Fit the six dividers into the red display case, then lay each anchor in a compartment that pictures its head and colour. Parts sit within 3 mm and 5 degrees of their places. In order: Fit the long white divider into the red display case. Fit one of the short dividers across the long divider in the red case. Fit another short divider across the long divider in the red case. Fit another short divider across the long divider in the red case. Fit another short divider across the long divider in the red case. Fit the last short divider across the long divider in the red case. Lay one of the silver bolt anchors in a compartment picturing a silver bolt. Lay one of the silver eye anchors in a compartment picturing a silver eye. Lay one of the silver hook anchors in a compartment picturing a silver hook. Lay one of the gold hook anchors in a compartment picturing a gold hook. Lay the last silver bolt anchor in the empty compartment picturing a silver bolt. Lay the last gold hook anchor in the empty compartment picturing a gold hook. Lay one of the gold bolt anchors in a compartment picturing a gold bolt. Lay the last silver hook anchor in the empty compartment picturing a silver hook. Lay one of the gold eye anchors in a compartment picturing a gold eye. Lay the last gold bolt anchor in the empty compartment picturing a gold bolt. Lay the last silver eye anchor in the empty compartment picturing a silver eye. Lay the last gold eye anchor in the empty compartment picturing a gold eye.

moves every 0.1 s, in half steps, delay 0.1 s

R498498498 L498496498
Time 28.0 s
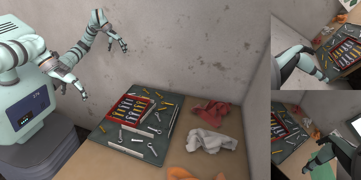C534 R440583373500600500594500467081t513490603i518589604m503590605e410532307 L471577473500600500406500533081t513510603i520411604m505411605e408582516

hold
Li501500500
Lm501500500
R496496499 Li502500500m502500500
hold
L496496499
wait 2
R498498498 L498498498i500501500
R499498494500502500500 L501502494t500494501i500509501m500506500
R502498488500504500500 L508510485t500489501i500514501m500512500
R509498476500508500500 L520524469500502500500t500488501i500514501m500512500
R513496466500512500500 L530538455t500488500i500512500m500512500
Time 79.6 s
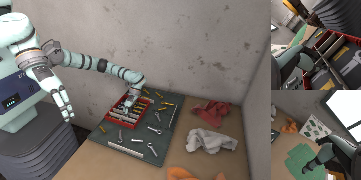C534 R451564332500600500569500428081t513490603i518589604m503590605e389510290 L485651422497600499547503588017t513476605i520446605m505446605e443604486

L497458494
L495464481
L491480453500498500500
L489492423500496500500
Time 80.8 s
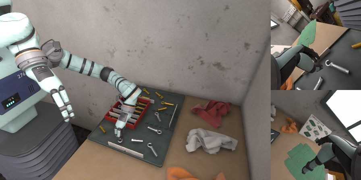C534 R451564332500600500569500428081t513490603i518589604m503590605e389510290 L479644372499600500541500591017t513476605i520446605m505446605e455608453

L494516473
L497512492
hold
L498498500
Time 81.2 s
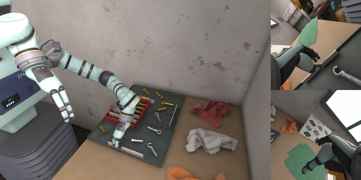C534 R451564332500600500569500428081t513490603i518589604m503590605e389510290 L478647367499600501541500591017t513476605i520446605m505446605e455609450

hold
hold
L498504500
L498510500498500498500
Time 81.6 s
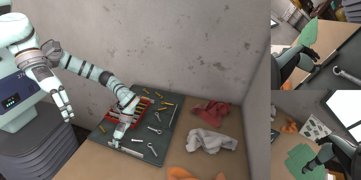C534 R451564332500600500569500428081t513490603i518589604m503590605e389510290 L478648366500600500541500591017t513476605i520446605m505446605e455610450

L498516500
L498520502500500500500
L498516502
L498510500
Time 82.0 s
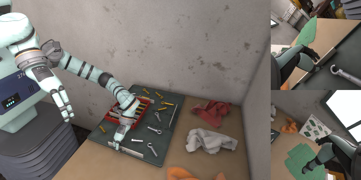C534 R451564332500600500569500428081t513490603i518589604m503590605e389510290 L478652367500600500541500591017t513476605i520446605m505446605e453612449

hold
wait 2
Lt500494500i500504500m501504500
hold
Li500504500m500504500
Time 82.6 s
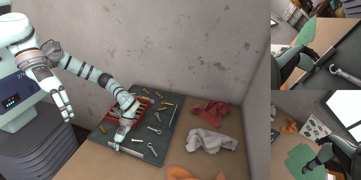C534 R451564332500600500569500428081t513490603i518589604m503590605e389510290 L478653367500600500541500591013t513473605i520448605m505448605e453612449

Lt500495500i499500500m500504500
Lt500495500i500499500m500504500
L498498500t500495500m500505500
Lt500495500m500505500
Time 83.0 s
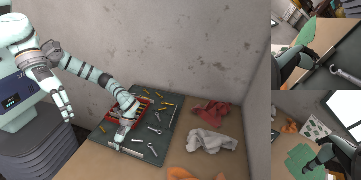C534 R451564332500600500569500428081t513490603i518589604m503590605e389510290 L478653367500600500541500591004t513467605i520448605m506453605e453612449

Lt500498499i500501500m499500500
hold
Lm500500499
Li500501500
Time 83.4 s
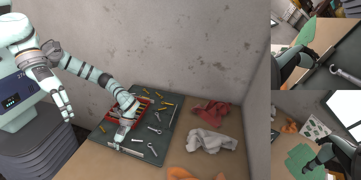C534 R451564332500600500569500428081t513490603i518589604m503590605e389510290 L478653366500600500541500591003t513466604i520448605m505453605e453612449

Lm500502500
hold
Lm500502499
Lm500501499
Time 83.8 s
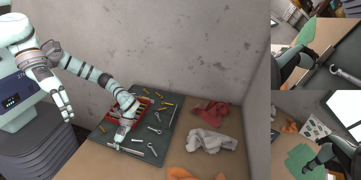C534 R451564332500600500569500428081t513490603i518589604m503590605e389510290 L478653366500600500541500591002t513466604i520449606m505454606e453612449

L498498502
hold
hold
Lt500497499i500502499m500502499
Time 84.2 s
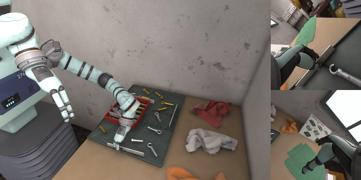C534 R451564332500600500569500428081t513490603i518589604m503590605e389510290 L478653367500600500541500591003t513466604i520448606m505453605e453612449

L498496502t500495499i499503499m500503499
L499482504i499504499
L498466510
L498450531502500498500
